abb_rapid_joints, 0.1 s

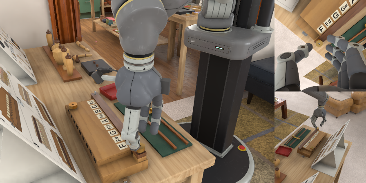R joints -37 59 -41 60 8 90 126, 745 199 109, -6 -4 -100, -88 -46 7, 38, tips 0 -35 176, 30 27 178, 0 27 178, -30 27 178. Torso joints 719. Camera 1088 528 476, -63 -62 -48, -71 71 1
MoveAbsJ [-36.7,58.7,-41.5,59.7,7.7,89.9,126.3], vmax, fine, tool0;
g_MoveTo 38.1;
Set_thumb [0.0,-34.8,176.1];
Set_index [30.3,26.6,178.2];
Set_middle [0.0,26.5,178.0];
Set_ring [-30.3,26.9,178.0];
Set_torso [718.7];

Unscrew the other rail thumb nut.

MoveAbsJ [-36.6,60.0,-41.9,58.9,9.0,90.0,130.3], vmax, fine, tool0;
g_MoveTo 29.0;
Set_thumb [0.0,-30.2,175.1];
Set_index [30.3,23.9,177.7];
Set_middle [0.0,24.2,177.5];
Set_ring [-30.3,23.8,177.5];
